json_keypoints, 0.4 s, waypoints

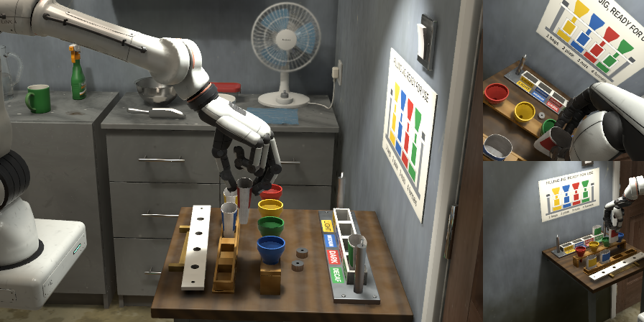R 607 4 184, 0 0 -100, 100 9 0, 29, tips 21 41 176, 34 91 178, 9 92 178, -14 58 87, -31 57 78. Base. Camera 754 -1206 694, -12 93 -35, 99 13 1
{"arm": {"points": [606.0, 4.8, 303.6, 582.4, 2.2, 183.5, 630.7, 6.5, 183.7], "thumb": [21.2, 41.3, 176.1], "index": [33.7, 90.6, 178.2], "middle": [8.6, 91.7, 177.9], "ring": [-14.0, 57.5, 87.0], "little": [-30.6, 57.0, 78.3]}, "base": [0.0, 0.0, 0.000]}

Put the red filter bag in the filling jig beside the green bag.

{"arm": {"points": [707.4, 16.8, 308.0, 684.6, 14.6, 188.0, 729.4, 18.8, 187.9], "thumb": [21.4, 43.8, 175.6], "index": [33.5, 89.8, 177.5], "middle": [8.5, 91.7, 177.3], "ring": [-14.2, 57.7, 86.7], "little": [-29.8, 56.4, 79.1]}, "base": [-0.1, 0.0, 0.000]}
